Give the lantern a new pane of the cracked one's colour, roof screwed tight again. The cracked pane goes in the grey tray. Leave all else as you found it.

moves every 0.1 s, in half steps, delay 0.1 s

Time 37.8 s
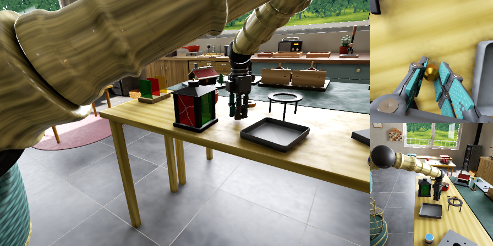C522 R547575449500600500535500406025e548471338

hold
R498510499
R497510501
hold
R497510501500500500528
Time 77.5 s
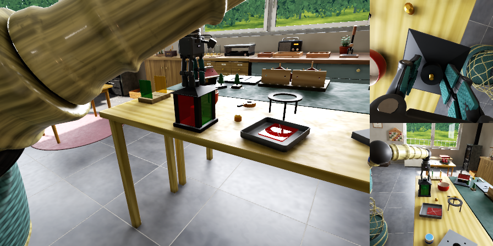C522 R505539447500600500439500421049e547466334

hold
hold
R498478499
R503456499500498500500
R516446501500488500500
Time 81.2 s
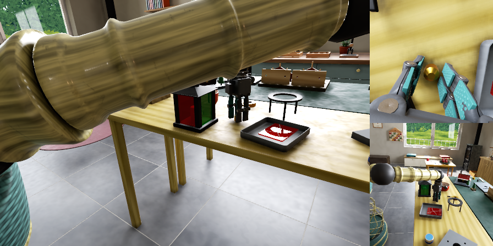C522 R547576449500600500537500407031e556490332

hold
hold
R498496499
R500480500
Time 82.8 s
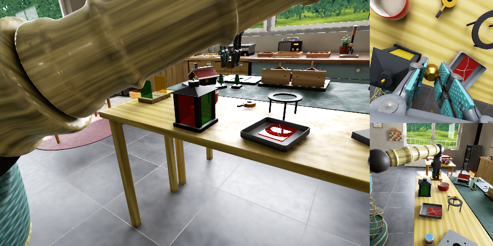C522 R532523448501600500588499453024e551474329

R384498495499462502500e492488516
R390508495499462502500e494492519
R403516495499464502500
R434526497499472502500
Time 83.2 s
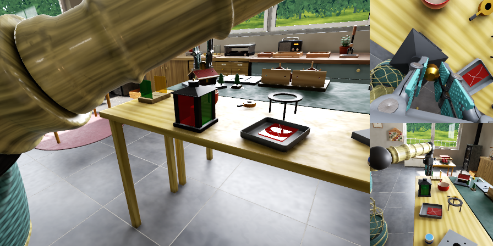C522 R512524447501600500597499476024e550472332

R465532499499480502500
R487522500499490502500
R496508499500496500500
hold
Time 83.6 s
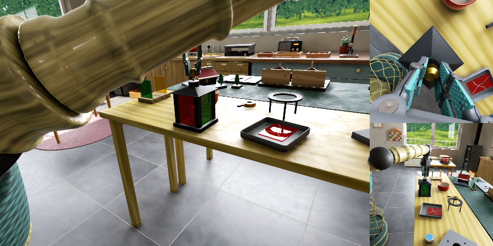C522 R505529446500600500599500489024e550472334

hold
R499508502
R499516502
R497518501
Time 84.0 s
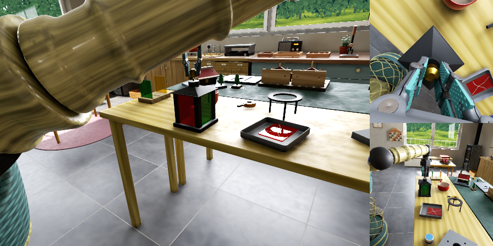C522 R505530446500600500599500489024e550473335

R498514499
R498508499
hold
hold
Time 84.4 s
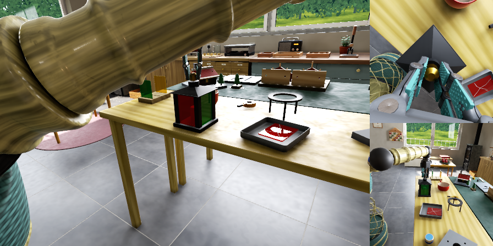C522 R505532446500600500599500489024e550473334

R499502502500526500500
R499502502500556500500e498496499
R499502502500582500500
R499502502500598500500e494484498
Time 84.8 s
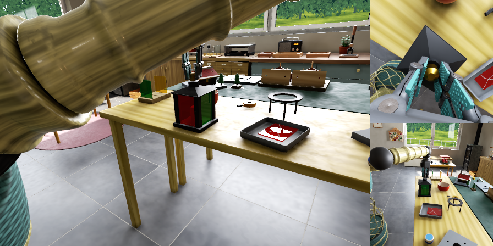C522 R505532446500600500589500455024e549472334

R499502502500606500500
R499502502500608500500e494484498
R499502502500608500500
R499502502500608500500
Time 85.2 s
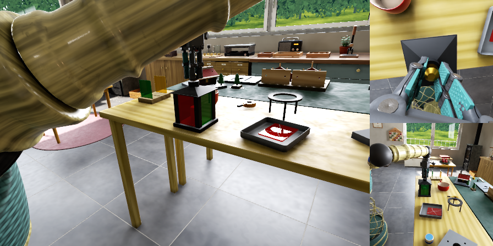C522 R505532446500600500540500408024e548469334

R499502502501608498500e491476497
R499502502501608498500
R499502502500608500500
R499502502501608498500e488476498
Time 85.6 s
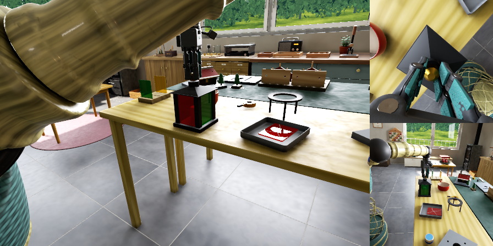C522 R505532446500600500463499407024e546464334

R497502501501608498500
R499502502500606500500
R497502501501606498500e484470499
R497504501501606498500
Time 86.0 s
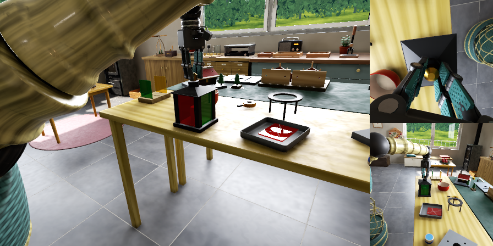C522 R505532446500600500408499461024e543457334

R500504500500608500500e481468500
R497504501501608498500
R497504501501606498500e478464503
R497504501501606498500
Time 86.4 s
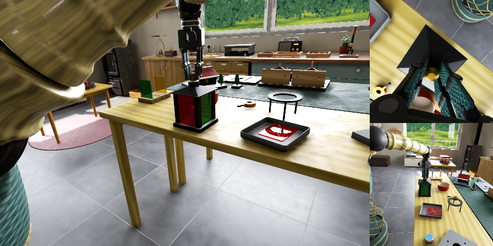C522 R505532446500600500412500548024e538449333

R498504499501608498500e471460505
R498504499500608500500
R498504499500606500500e464456507
R497504501498606499500e461454510
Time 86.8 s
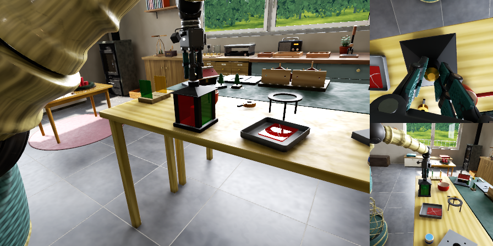C522 R505532447499600500463499593024e533442334

R497504501498608499500e458454511
R498504499498604499500
R498504499498590499500e456456512
R498504499498570499500
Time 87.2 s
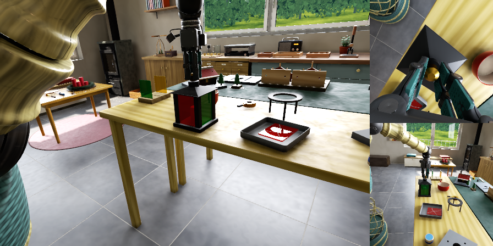C522 R505532447500600500538500592024e524432335

R498504499498540499500
hold
hold
R498504499498500499516
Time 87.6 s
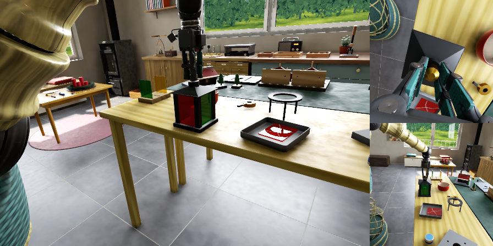C522 R505532447500600500560500580024e519427336

hold
hold
R500500500500498500500
R500500500500494500500e509508499
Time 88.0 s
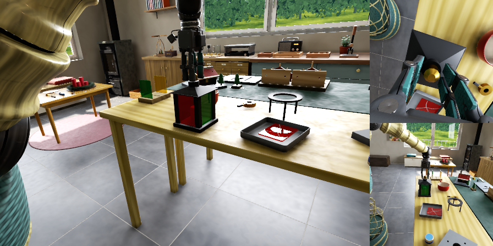C522 R505533447500600500560500580040e519427337

R497500501500474500500e520518496
R499500502500448500500
R500498500500422500500e539538490
R498498499500406500500
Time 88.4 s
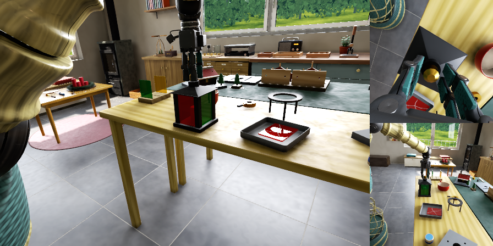C522 R505533447500600500536500593040e522430336

R500500500500398500500e546548490
R500500500500398500500
R500500500500396500500e538548494
R498498499500396500500
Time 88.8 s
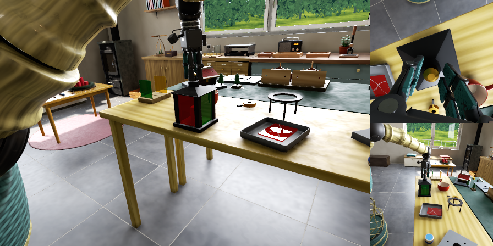C522 R505533447500600500454500589040e533442334

R500500500498396499500e530544498
R499500502500396500500
R499500502500396500500e526540498
R498500499500398500500
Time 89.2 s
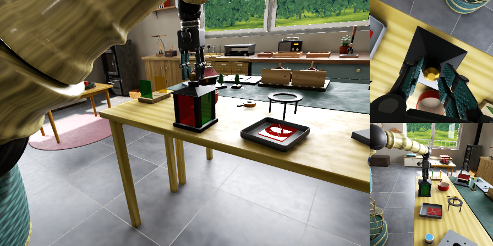C522 R505533447500600500405500530040e539451333

R498500499498396499500e521534501
R498500499498396499500
R500500500500396500500e519532500
R500498500500396500500
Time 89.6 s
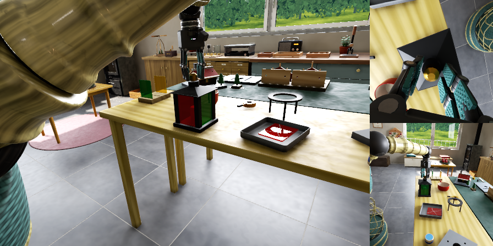C522 R505533447500600500407500464040e542456333

R500498500500396500500e516532501
R497500501500396500500
R497502501500396500500e512528502
R500498500500396500500
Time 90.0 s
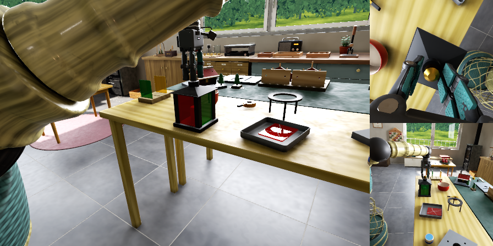C522 R505533447500600500459500409040e546462333

R500498500498396499500e512524502
R498498499498396499500
R498502499500396500500e509524503
R498500499500400500500
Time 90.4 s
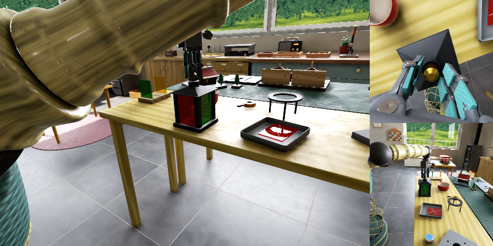C522 R505533447500600500543500410040e548468334

R500498500500414500500e508520503
R499498502500434500500
R497500501500462500500
R498500499
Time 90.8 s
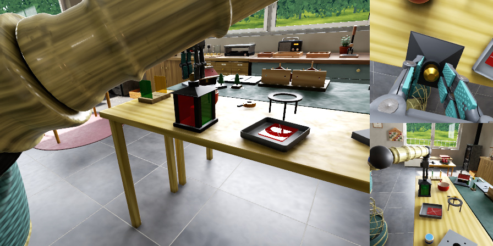C522 R505533447500600500580500440040e549471334

R498500499500498500500
hold
hold
R500498500500500500460
hold
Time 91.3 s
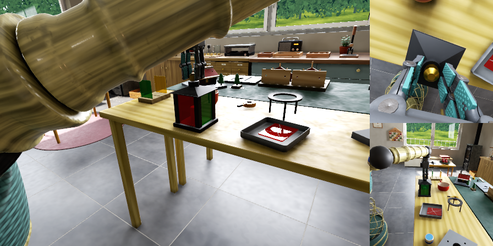C522 R505533447500600500581500442040e549471334

hold
hold
hold
hold
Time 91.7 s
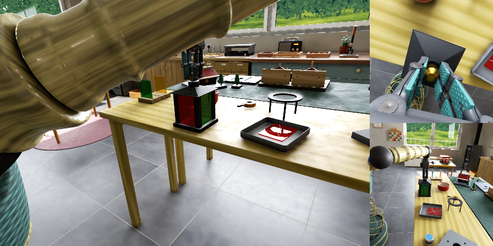C522 R505533446500600500582500442024e549471334

R500500500500506500500
R497500501500526500500
R497500501500552500500e496492501
R498500499500578500500
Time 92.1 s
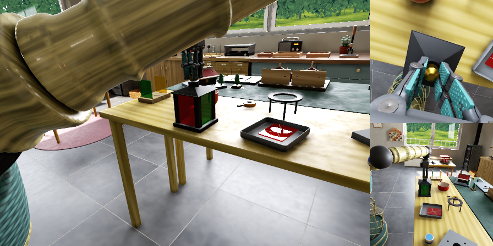C522 R505533446500600500576500436024e549471334

R498500499500594500500e494484498
R500500500500602500500
R500500500500604500500e492480499
R497500501500604500500
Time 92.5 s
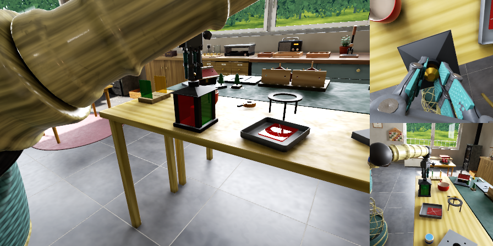C522 R505533446500600500522500402024e548467334

R497500501500604500500e490478499
R497500501500604500500
R499500502500602500500
R499500502501604498500e488474498
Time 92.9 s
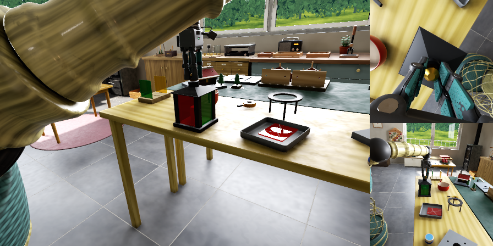C522 R505533446500600500439499420024e544460334

R499500502501604498500
R499500502501604498500e484472499
R499500502501604498500
R499502502501604498500e481468500
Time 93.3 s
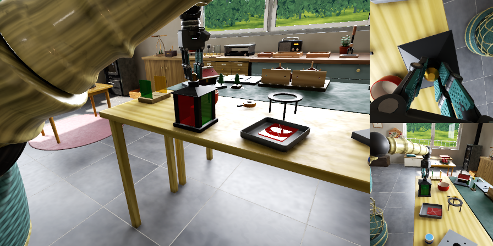C522 R505533446500600500403499476024e542456333

R499502502501604498500
R499502502501604498500e478464503
R499502502501604498500
R499502502501604498500e472460503
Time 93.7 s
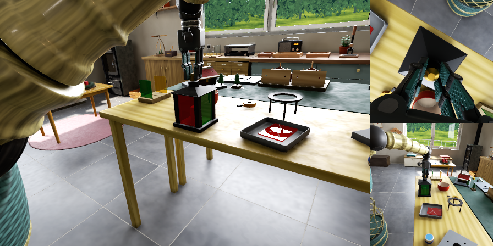C522 R505533446499600500414499551024e538449333

R499502502501602498500
R499502502499604497500e466458507
R499502502499604497500
R500502500498604499500e459454509
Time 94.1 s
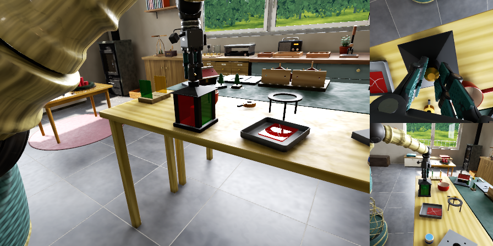C522 R505533447500600500483500599024e530438334

R500502500498600499500
R500502500498586499500e460460512
R500502500498568499500
R500502500498538499500
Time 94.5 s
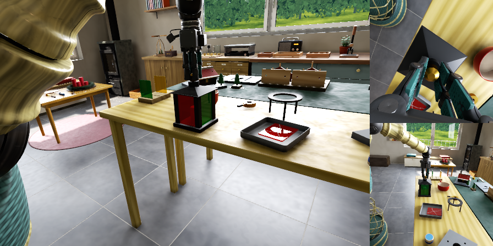C522 R505533447500600501544500590024e523431335

hold
hold
R500502500498500499516
hold
